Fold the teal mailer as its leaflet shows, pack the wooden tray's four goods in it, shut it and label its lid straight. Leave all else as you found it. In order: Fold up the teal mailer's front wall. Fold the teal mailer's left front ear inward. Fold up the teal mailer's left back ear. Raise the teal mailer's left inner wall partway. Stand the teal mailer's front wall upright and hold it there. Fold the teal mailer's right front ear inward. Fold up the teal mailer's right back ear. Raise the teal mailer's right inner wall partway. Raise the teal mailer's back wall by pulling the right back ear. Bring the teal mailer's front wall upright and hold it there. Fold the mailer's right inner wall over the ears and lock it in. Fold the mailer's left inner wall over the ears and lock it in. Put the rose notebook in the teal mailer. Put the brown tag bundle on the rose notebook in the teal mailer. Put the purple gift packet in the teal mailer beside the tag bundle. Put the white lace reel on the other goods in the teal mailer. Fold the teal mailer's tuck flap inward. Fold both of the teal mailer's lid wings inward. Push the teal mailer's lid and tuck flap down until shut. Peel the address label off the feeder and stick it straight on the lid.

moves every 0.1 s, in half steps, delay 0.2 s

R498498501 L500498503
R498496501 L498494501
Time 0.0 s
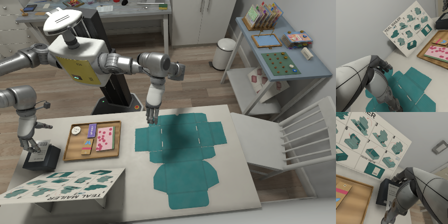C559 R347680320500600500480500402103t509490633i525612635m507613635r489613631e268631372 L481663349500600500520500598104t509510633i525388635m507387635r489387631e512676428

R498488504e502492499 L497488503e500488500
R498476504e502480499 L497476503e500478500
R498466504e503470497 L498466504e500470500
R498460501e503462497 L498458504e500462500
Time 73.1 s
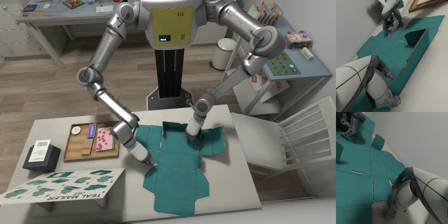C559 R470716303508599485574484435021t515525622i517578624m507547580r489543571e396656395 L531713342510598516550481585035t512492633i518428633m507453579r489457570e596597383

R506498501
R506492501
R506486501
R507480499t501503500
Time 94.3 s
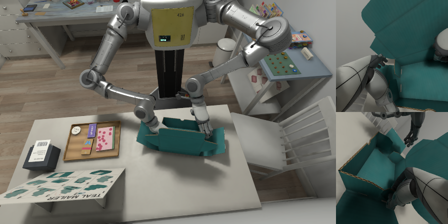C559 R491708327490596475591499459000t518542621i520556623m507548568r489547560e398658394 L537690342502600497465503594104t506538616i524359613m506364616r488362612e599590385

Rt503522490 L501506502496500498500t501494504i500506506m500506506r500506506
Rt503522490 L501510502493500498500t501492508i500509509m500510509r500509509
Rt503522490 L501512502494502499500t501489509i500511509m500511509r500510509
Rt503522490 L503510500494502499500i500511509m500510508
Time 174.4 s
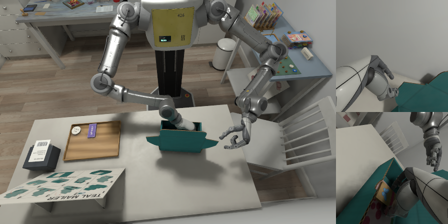C559 R525710334501594465599495489034t512512634i517577636m507548568r489547560e418651381 L564673312413543475472499596016t515472635i517426636m507453580r489456571e642644427

Rt500501500m500498508r500497507
Rt500503500i499503500m500500507r500498507
Rt500503500m500501505
Rt501503500r500500503
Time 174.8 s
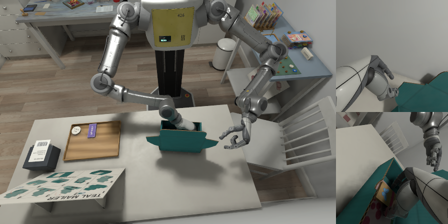C559 R525710334501594465599495489040t512510634i517586636m507546574r489544566e418651381 L564673312413543475472499596016t515472635i517426636m507453580r489456571e642644427

Rt500503500m500500502
Rr500500501
Rt500502500
Rt500502500
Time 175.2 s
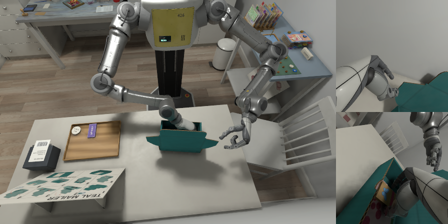C559 R525710334501594465599495489037t512513634i516587636m507547579r489543571e418651381 L564673312413543475472499596016t515472635i517426636m507453580r489456571e642644427

hold
R498496504
hold
hold
hold
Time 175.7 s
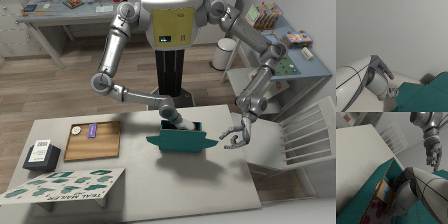C559 R525710334501594465599495489035t513515634i516587636m507547580r489543571e418651381 L564673312413543475472499596016t515472635i517426636m507453580r489456571e642644427

R498484501
R498462501t500499500e500468487
R494430502
R484408506
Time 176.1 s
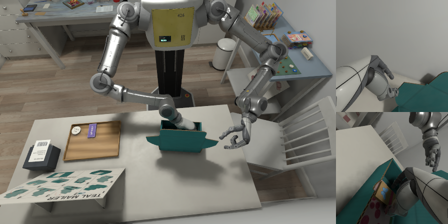C559 R526708334501594465599495489035t513515634i516587636m507547580r489543571e418650380 L564673312413543475472499596016t515472635i517426636m507453580r489456571e642644428

R451416510
R416442512
R395468514
R388484515
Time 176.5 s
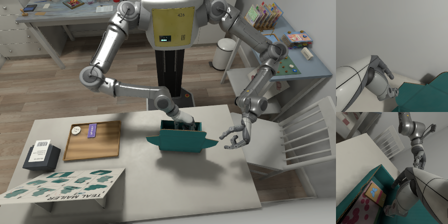C559 R519691335501593464599495489036t513515634i516587636m507547580r489543571e411638378 L565673312413543475472499596016t515472635i517426636m507453580r489456571e642643428

R388492515504498502500
R388496515507496502500
R388496515511496501500
R386496513511496501500
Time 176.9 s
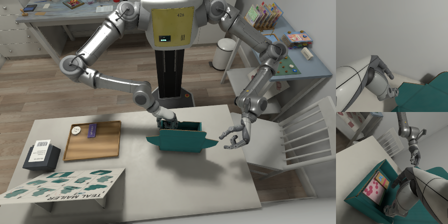C559 R496688338501594466599495490036t513514634i516587636m507547580r489543571e392630387 L564673312413544475472499596016t515472635i517426636m507453580r489456571e642643428

R386498513511494501500
R386502513511494501500
R387504511511494501500
R387508508513494503500
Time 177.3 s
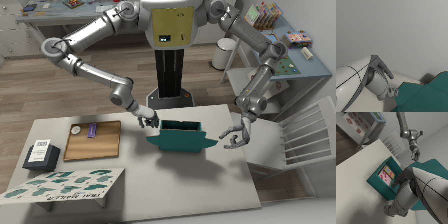C559 R472687341502596473600496494036t513514634i516587636m507547580r489543571e376616398 L564673312413544475472499596016t515472635i517426636m507453580r489456571e642643428

R387512508513496503500
R389514506511496501500
R389516506511494501500e478494533
R389518506514494501500e485496526
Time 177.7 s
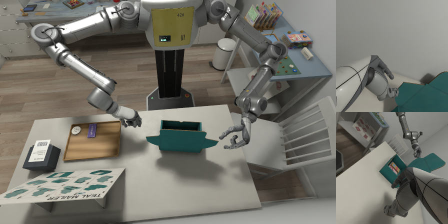C559 R448689343502598480600497497036t513514634i516587636m507547580r489543571e367607409 L564673312413544475472499596016t515472635i517426636m507453580r489456571e642643427

R389520506513494503500
R390520505511494501500
R389520506511496501500
R389520506511496501500
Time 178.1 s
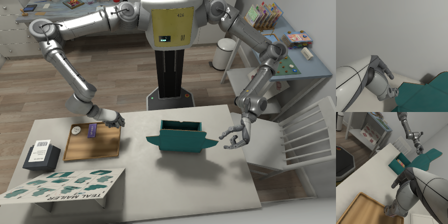C559 R425694345503599488600497502036t513514634i516587636m507547580r489543571e363606416 L564673312413544475472499596016t515472635i517426636m507453580r489456571e642644427

R390522505513494503500e503516497
R390522505511494501500e505518488
R390520505508496501500
R399518506505498503500
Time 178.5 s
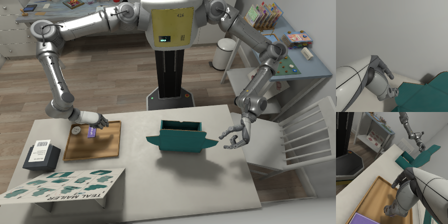C559 R401698346503600496600497505036t513514634i516587636m507547580r489543571e361609419 L564673312413544475472499596016t515472635i517426636m507453580r489456571e642644427

R435512507
hold
hold
hold
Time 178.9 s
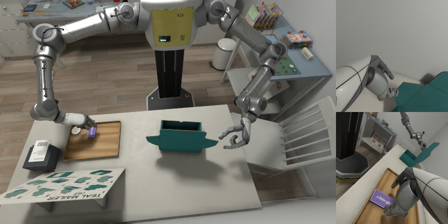C559 R384701347503600500600497507036t513514634i516587636m507547580r489543571e361612419 L564673312414544475472499596016t515472635i517426636m507453580r489456571e642644427

R501498502
R500504503
R498528501
R497550500
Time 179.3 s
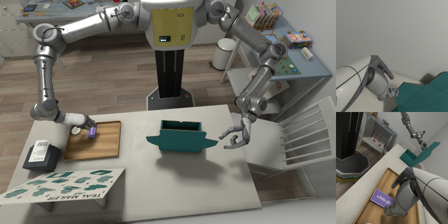C559 R384701347502600500600498507036t513514634i516587636m507547580r489543571e361612419 L564673312413544475472499596016t515472635i517426636m507453580r489456571e642644427

R500548500
R501534502
R501522502e510512484
R500518503e508514488
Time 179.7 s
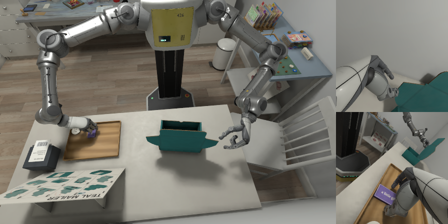C559 R384711347503600500600497507036t513514634i516587636m507547580r489543571e363618417 L564673312413544475472499596016t515472635i517426636m507453580r489456571e642644427

R501508502e507510489
Rt500502500i500496499
Rt501506500i500492499
Rt501509501i500490500
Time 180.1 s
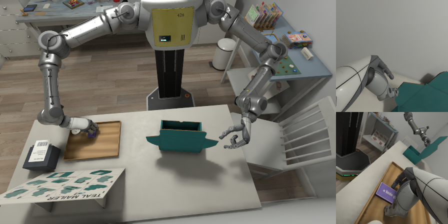C559 R384713347502600500600498507036t513514634i516587636m507547580r489543571e364619415 L564673313413544475472499596016t515472635i517426636m507453580r489456571e642644427

Rt501510500i500489500
Rt501510500i500489500
R504508505t502510500i500495500
Rt500504499i501496499
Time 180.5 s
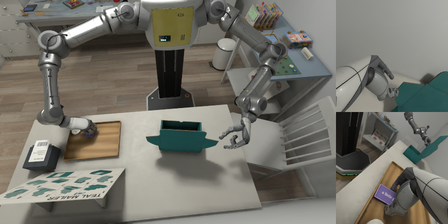C559 R383713347501600499600499506028t513517634i516576636m507547580r489543571e364619415 L564673313413544475472499596016t515472635i517426636m507453580r489456571e642644427

R503508503t501510498i502492497m500500497r500500497
Rt501515497i502487496
Rt501515498i501489497m500500496r500500497
Rt501516498i501489498m500500497r500500497
Rt501516498m500500497r500500497
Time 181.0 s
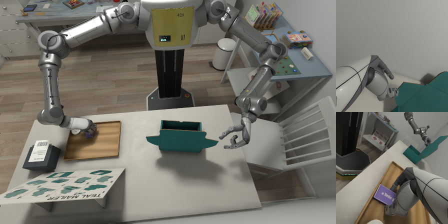C559 R383713347501600499600499506027t513516634i517572635m507547578r489543569e364619415 L564673312413544475472499596016t515472635i517426636m507453580r489456571e642644427

Rt501517498m500500497r500500497
Rt501517498m500500497r500501497
Rt502517498i502489497m500500497r500501497
R503500503t502517498m500500497r500501497
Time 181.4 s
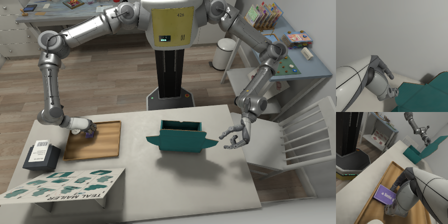C559 R383713347501600499600499507027t513516634i516572635m507547574r489543565e364619415 L564673313413544475472499596016t515472635i517426636m507453580r489456571e642644427

R503490503t502517498m500500497r500501498
R505460503t501516498m500501497
R511422504t501516498i501487497r500501499
R532410504t501516498m500501499r500501499
